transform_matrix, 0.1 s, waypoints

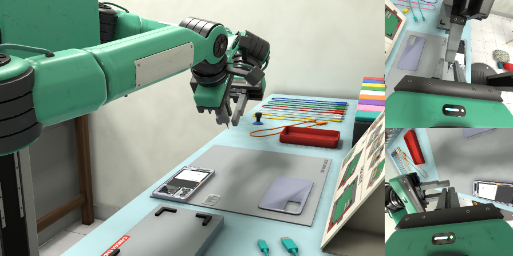R 533 38 132, 1 64 -77, 0 -77 -64, 8. L 532 59 118, -1 -77 -64, -100 1 0, 24. Base. Camera 807 -786 337, -38 89 -26, 92 39 0
right matrix: 1.000 0.002 0.007 0.533 -0.003 -0.767 0.642 0.038 0.007 -0.642 -0.767 0.132; gripper: 0.008
left matrix: -0.003 -1.000 -0.008 0.532 -0.643 0.008 -0.766 0.059 0.766 0.002 -0.643 0.118; gripper: 0.024
base: 0.000 0.000 0.000

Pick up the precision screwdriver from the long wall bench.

right matrix: 1.000 0.001 0.005 0.534 -0.002 -0.767 0.641 0.036 0.005 -0.641 -0.767 0.133; gripper: 0.000
left matrix: 0.217 -0.972 0.087 0.535 -0.693 -0.217 -0.688 0.076 0.688 0.089 -0.721 0.128
